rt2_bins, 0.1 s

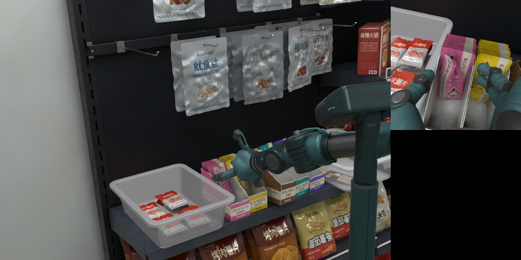R 325 542 1218, 54 72 -42, 83 -55 12, 68, tips 0 -44 144, 35 103 129, 12 42 147, -12 42 146, -35 109 122. Camera -968 250 1785, 91 27 -31, 26 -96 -7

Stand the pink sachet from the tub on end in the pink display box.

0 125 123 136 126 131 130 117 128 128 128 128 128 128 128 128 128 128 128 128 128 128 128
